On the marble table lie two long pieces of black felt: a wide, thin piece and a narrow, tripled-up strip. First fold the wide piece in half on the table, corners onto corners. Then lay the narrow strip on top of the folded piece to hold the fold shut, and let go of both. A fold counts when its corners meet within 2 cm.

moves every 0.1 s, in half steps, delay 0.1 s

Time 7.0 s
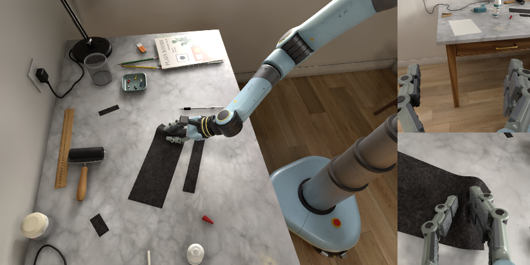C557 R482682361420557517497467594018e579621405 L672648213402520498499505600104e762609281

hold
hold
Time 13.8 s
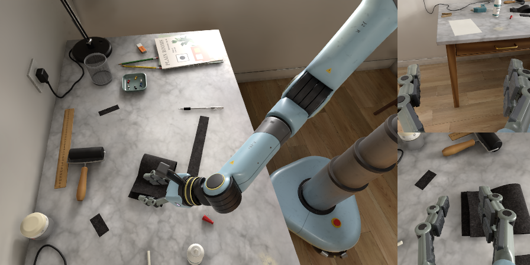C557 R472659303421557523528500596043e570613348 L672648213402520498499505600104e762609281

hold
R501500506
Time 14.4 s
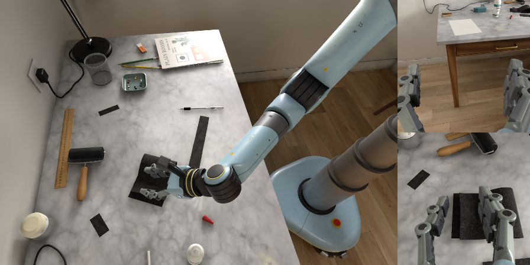C557 R472660310421557522524495597043e571616353 L672648213402520498499505600104e762609281

R503542588520486494500
R502556566516490496500
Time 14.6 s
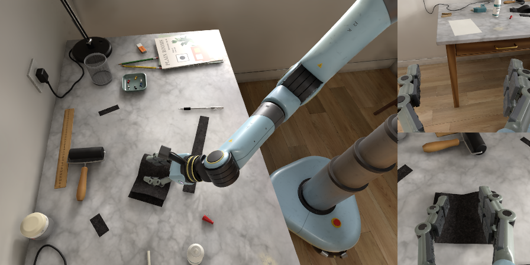C557 R472663321421558523519487597043e572619362 L672648213402520498499505600104e762609280

R502560536510494497500
R501558512
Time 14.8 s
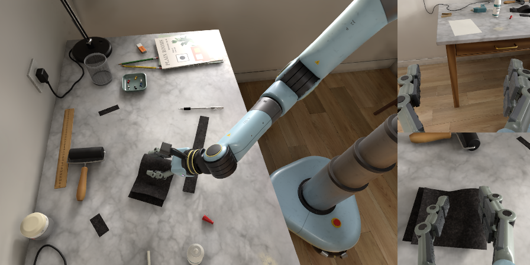C557 R473669327421557523515482597043e572621368 L672648213402520498499505600104e762609281

R500544496500500500500
R499530486
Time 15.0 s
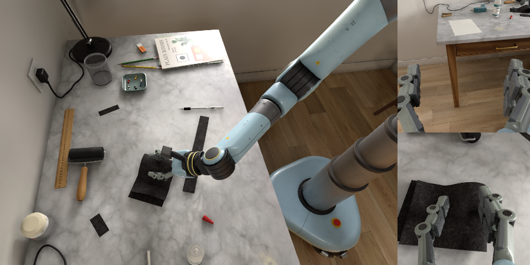C557 R473675327422558523514481597043e573621368 L672648213402520498499505600104e762609281

R496514478
R491504471
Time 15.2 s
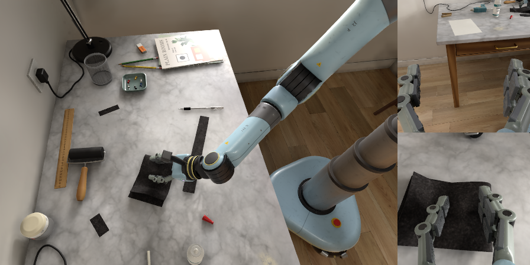C557 R472677326421557523515481597043e573620365 L672648213402520498499505600104e762609281

R491498469
R493490471
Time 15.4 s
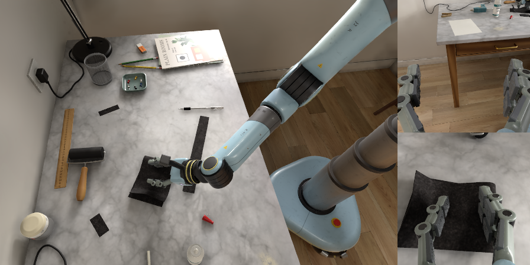C557 R471678323421557523515481597043e572619362 L672648213402520498499505600104e762609281

R496474482
R499458492
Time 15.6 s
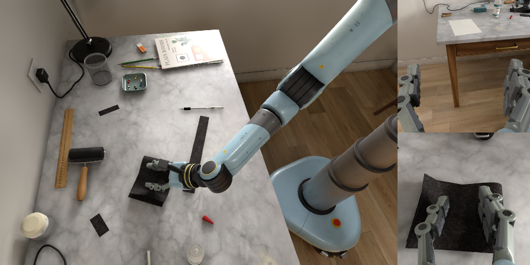C557 R471676320421557523515481597043e571617358 L672648213402520498499505600104e762609281

R499442494498502500500
R500434482494506503500
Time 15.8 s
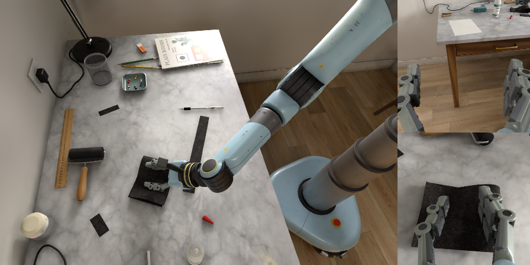C557 R471672319422558523515481597043e571618359 L672648213402520498499505600104e762609281

R504434455484512506500
R508444433477516506500
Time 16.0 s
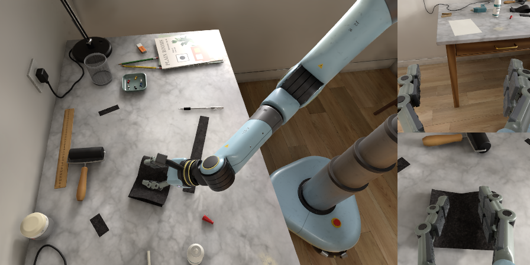C557 R471666318422557523516483597043e571618360 L672648213402520498499505600104e762609281

R507462429477516506500
R506482443482514506500
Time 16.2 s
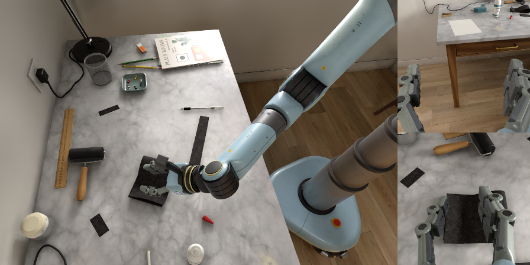C557 R471660311421558523522491597043e571616355 L672648213402520498499505600104e762609281

R503494468490508503500
hold
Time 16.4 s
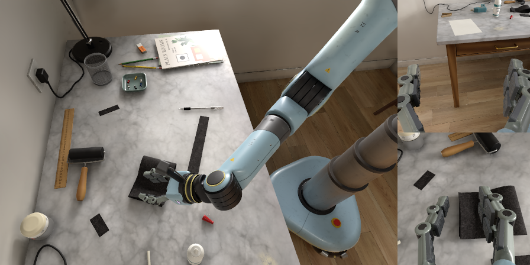C557 R472658304422557523528499596043e571614349 L672648213402520498499505600104e762609281

hold
hold
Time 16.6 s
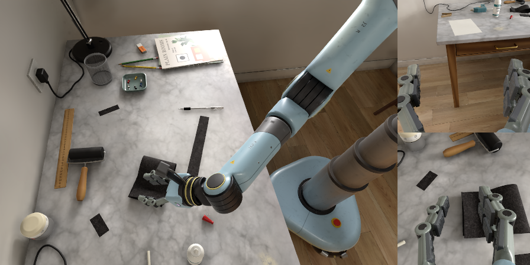C557 R472658303422558523528500596043e570613348 L672648213402520498499505600104e762609281

R520506504504496500500
R545514508506490499500
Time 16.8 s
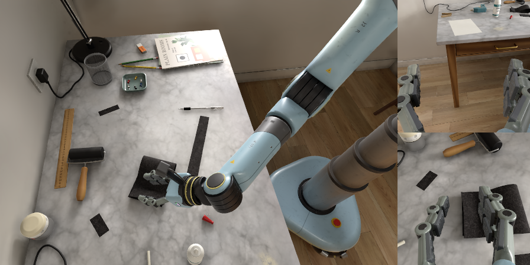C557 R472658303422558523528500596043e570613348 L672648213402520498499505600104e762609281

R570524513510484497500
R582528516512482497500
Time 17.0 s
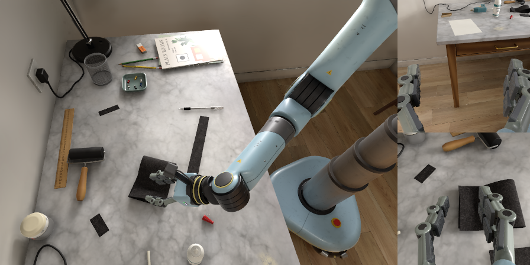C557 R478660304421557521524497597043e574616350 L672648213402520498499505600104e762609281

R588532516516480496500
R588532514516480498500
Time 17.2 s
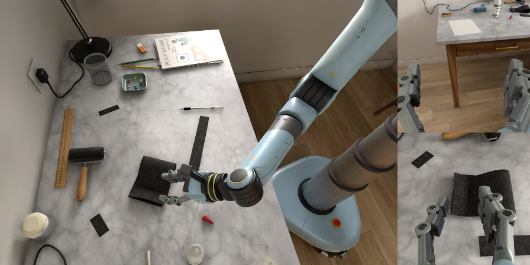C557 R484662305421558519519494598043e580621355 L672648213402520498499505600104e762609281

R574526513512484499500
R557520510508488499500
